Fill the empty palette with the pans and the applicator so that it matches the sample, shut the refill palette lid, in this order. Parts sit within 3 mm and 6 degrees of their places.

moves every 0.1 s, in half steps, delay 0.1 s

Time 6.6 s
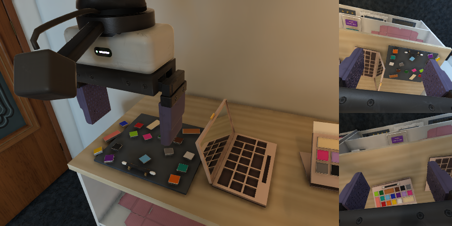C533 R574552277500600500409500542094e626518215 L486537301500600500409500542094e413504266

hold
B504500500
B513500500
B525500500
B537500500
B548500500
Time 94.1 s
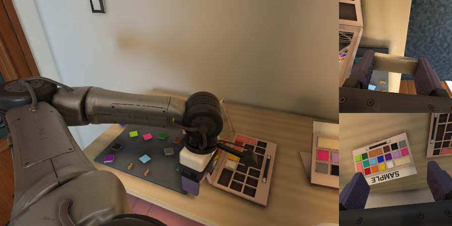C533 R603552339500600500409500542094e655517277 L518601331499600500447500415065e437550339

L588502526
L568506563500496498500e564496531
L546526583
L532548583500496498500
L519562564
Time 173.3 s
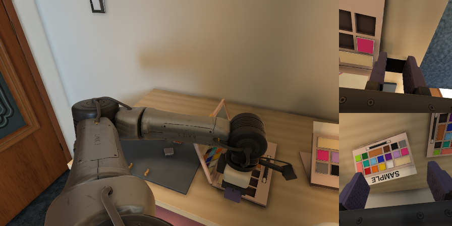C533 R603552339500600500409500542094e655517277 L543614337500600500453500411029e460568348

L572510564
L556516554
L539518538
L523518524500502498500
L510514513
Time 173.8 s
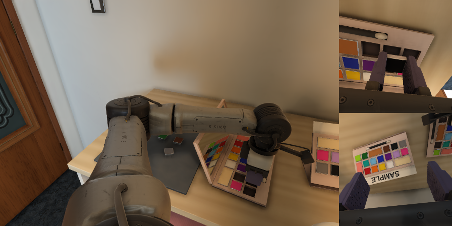C533 R603552339500600500409500542094e655517277 L555618347500600500452500412029e473570351

L503510506
L500506502
L500504500
hold
L498502500
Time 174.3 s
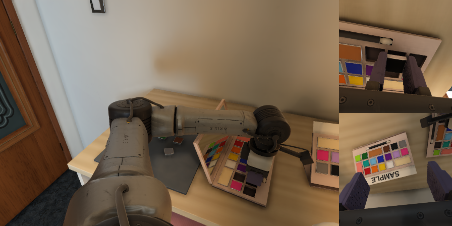C533 R603552339500600500409500542094e655517277 L555619348500600500452500412029e473571351

hold
hold
hold
L502506498
L502510498
L500514498
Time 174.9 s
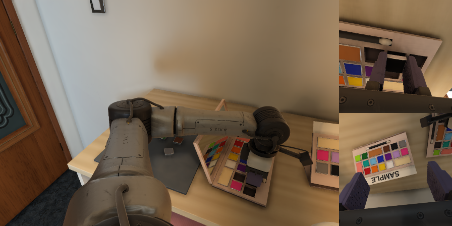C533 R603552339500600500409500542094e655517277 L555621348500600500452500412029e473572351

L500514500
hold
hold
hold
L500502500500500500510
L500506500500500500508
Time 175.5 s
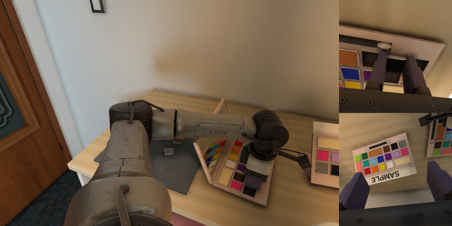C533 R603552339500600500409500542094e655517277 L555623348500600500452500412029e473573350

hold
hold
hold
hold
hold
L500488500
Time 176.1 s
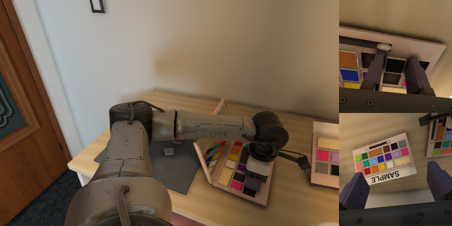C533 R603552339500600500409500542094e655517277 L555623348500600500452500412037e473573350

L498476500500500500510
L496462502
L494452505e495468507
L489434509
L480418516
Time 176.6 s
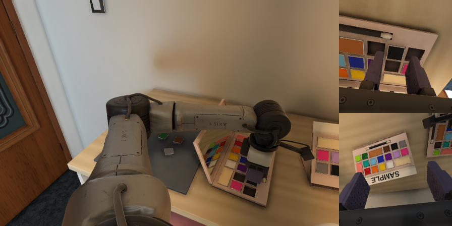C533 R603553339500600500409500542094e655517277 L554612349500600500452500412047e472566352

L469408526
L458406535500502500500
L447416544
L435428552
L426444559500500502500
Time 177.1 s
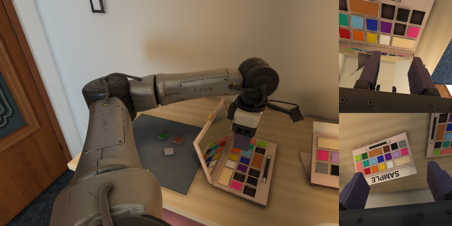C533 R603552339500600500409500542094e655517277 L541589359500600500451500413047e461555350

L421458565
L417474568
L415486570
L413500570500502500500
L413510570
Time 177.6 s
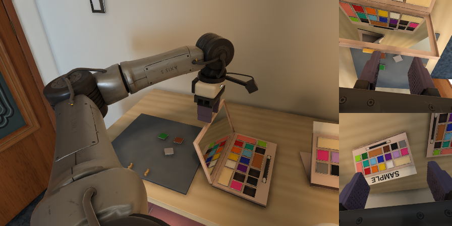C533 R603552339500600500409500542094e655517277 L519582377500600500450500413047e446552344

L415524568e464500480
L419536566e468500482
L424554561e474514483
L434568554e483524488
L447584546e489524491
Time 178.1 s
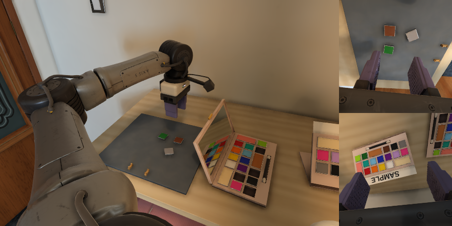C533 R603552339500600500409500542094e655517277 L498594394500600500450500413047e438554339

L456594537502502500500
L469588526
L481578514
L491558509
L494540505
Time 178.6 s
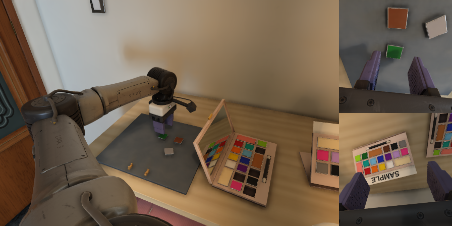C533 R603552339500600500409500542094e655517277 L490616401500600500449500414047e437561338

L498518502
L500506500
hold
hold
L502512500
L502524500
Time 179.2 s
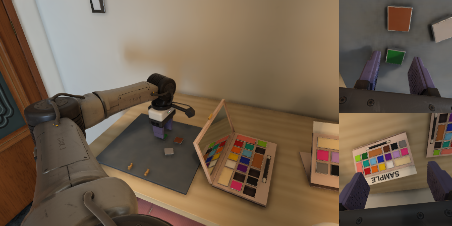C533 R603552339500600500409500542094e655517277 L490618401500600501449501414047e437563338

L502526500
L500518500500500502460
L500510500500500502460
L500504500500500500460
hold
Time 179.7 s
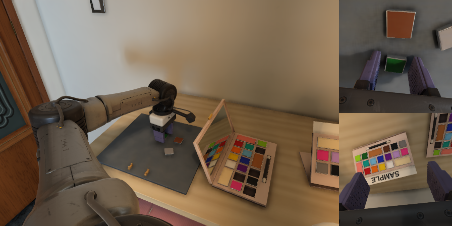C533 R603552339500600500409500542094e655517277 L490623401500600500449500414047e438564339

L500500500
L500500500500500500462
hold
hold
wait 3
L500484500
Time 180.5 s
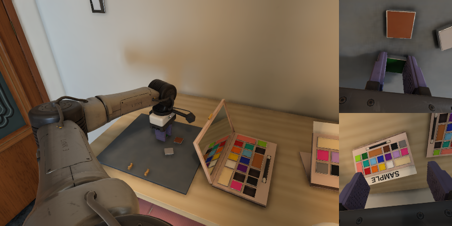C533 R603552339500600500409500542094e655517277 L490623401500600500449500414029e438564339

L502468500
L504456500
L508450497
L516434496
L526418495
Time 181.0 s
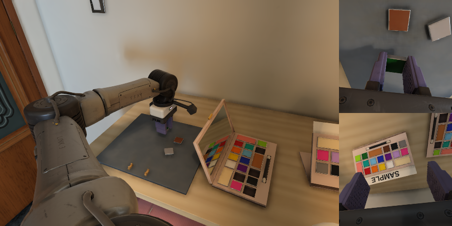C533 R603553339500600500409500542094e655517277 L492610400500600501449500414029e438560339

L541408491
L557410485
L572418482498498500500
L584430478e547474527
L594446475e554474528
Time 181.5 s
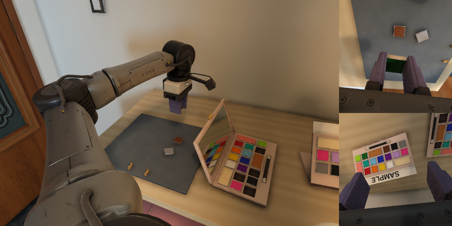C533 R603552339500600500409500542094e655517277 L508588396500600500450500413029e446553344

L602462472
L605478472
L610490473
L607502472
L607512472500498500500
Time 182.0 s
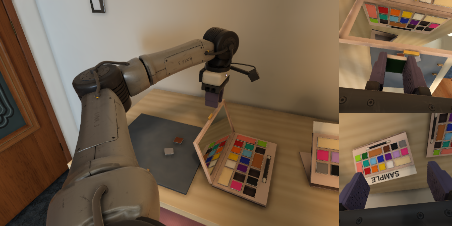C533 R603552339500600500409500542094e655518277 L536582389499600500450499413029e465551352

L605526472
L602540474
L592556475
L582568479
L568584482
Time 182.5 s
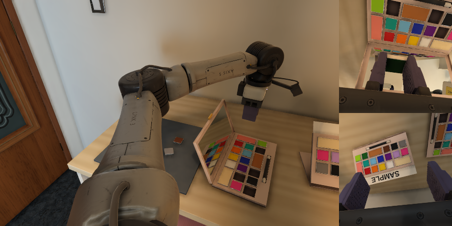C533 R603552339500600500409500542094e655518277 L562595382499600500451499413029e486556354

L555592486502498498500
L537590490
L523576493
L514556496
L508538499500500500500
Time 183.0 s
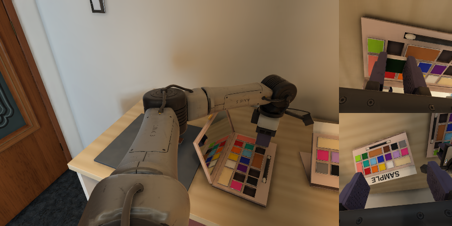C533 R603552339500600500409500542094e655518277 L572617379500600500452500412029e495567353

L504522500
L500512500
L498506500
hold
L500502500
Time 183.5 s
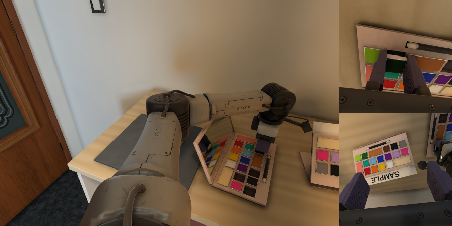C533 R603552339500600500409500542094e655518277 L572619379500600500452500413029e495569353

hold
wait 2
L500506500
L500510500
L500514500
L500512500
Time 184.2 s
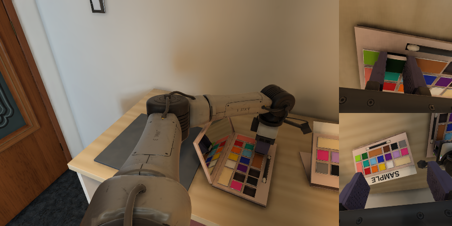C533 R603552339500600500409500542094e655518277 L572621379500600500452500413029e495570352

L500508500
hold
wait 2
L500500500500500500510
L500500500500500500508
hold
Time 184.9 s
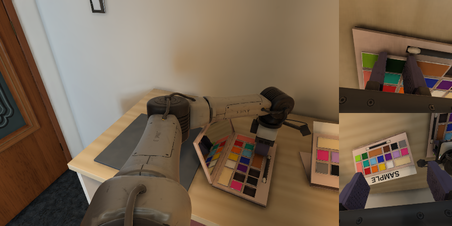C533 R603552339500600500409500542094e655518277 L572622379500600500452500413032e495570352

hold
hold
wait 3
L500488500
L500476500500500500510
L496462500
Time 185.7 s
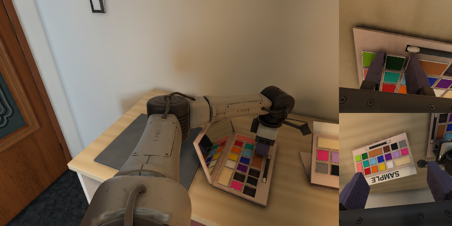C533 R603552339500600500409500542094e655518277 L572620379500600500452500413037e495569352

L492452503500498500500
L484434504
L476420505
L461410510500498500500
L449408514
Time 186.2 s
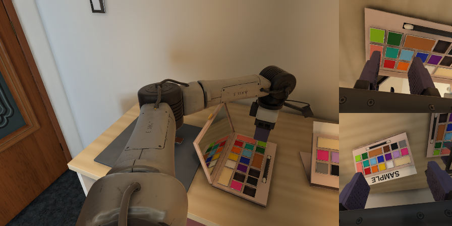C533 R603552339500600500409500542094e655518277 L567601381500600500453500412047e489560354

L434416518500498500500
L422430519500496502500
L410446520
L402458523498498500500
L398476526498498500500
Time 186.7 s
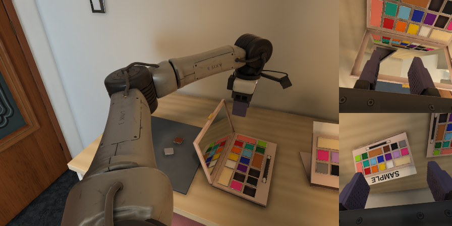C533 R603552339500600500409500542094e655518277 L545584386500600500455500411047e471552353

L396486528500498500500
L392494526500498500500
L392498526500498500500
L392500526500496500500
L394502526e434492471
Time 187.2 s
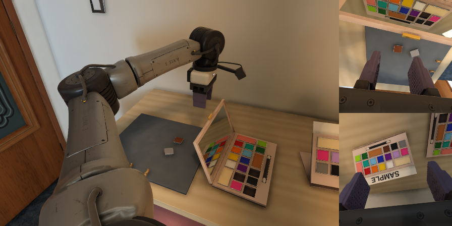C533 R603552339500600500409500542094e655518277 L516582393500600500457500410047e451551347

L396502526500498502500
L406510523500498502500
L447550510
L490590499500498500500
L513608492500496500500
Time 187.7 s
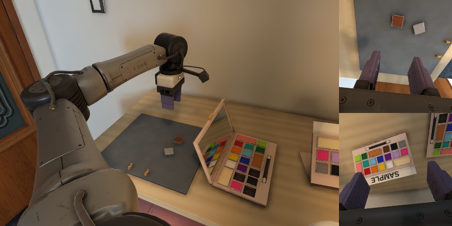C533 R603553339500600500409500542094e655517277 L498592397500600500458500409047e440554341

L515606492
L511594495500498500500
L509580495
L507558495500498500500
L506538497
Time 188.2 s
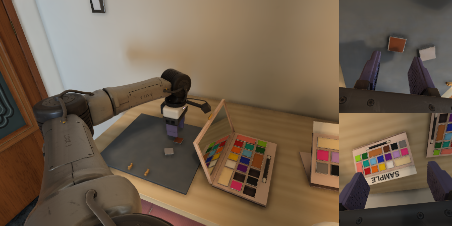C533 R603552339500600500409500542094e655517277 L501615396500600500461500408047e441562341

L502522498
hold
hold
hold
L502518496
